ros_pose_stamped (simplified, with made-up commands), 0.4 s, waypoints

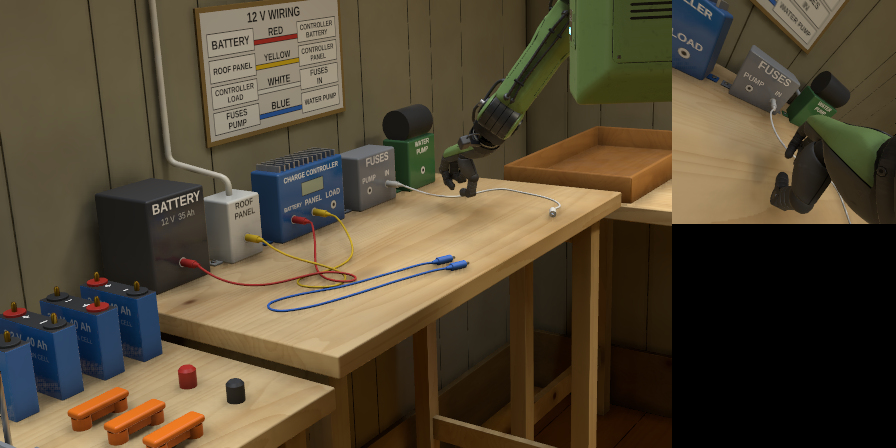R 295 -669 34, 6 -17 -98, 59 -79 17, 13, tips 17 27 107, 17 67 108, 7 43 74, -10 40 66. Base. Camera 249 1304 530, 15 -95 -27, -99 -14 -6
pose: {position: {x: 0.2953, y: -0.6690, z: 0.0335}, orientation: {x: 0.946, y: 0.313, z: 0.000, w: 0.089}}
gripper: {position: 0.0127}
thumb: {thumb_x: 0.0171, thumb_y: 0.0274, thumb_z: 0.1067}
index: {index_x: 0.0173, index_y: 0.0668, index_z: 0.1080}
middle: {middle_x: 0.0067, middle_y: 0.0434, middle_z: 0.0738}
ring: {ring_x: -0.0098, ring_y: 0.0401, ring_z: 0.0657}
base: {forward: 0.0000, left: 0.0000, turn_left: 0.000}

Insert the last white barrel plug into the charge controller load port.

pose: {position: {x: 0.2768, y: -0.6816, z: 0.0335}, orientation: {x: 0.843, y: 0.538, z: -0.021, w: -0.012}}
gripper: {position: 0.0121}
thumb: {thumb_x: 0.0172, thumb_y: 0.0273, thumb_z: 0.1068}
index: {index_x: 0.0170, index_y: 0.0660, index_z: 0.1079}
middle: {middle_x: 0.0067, middle_y: 0.0434, middle_z: 0.0739}
ring: {ring_x: -0.0098, ring_y: 0.0404, ring_z: 0.0656}
base: {forward: 0.0000, left: 0.0000, turn_left: -0.001}
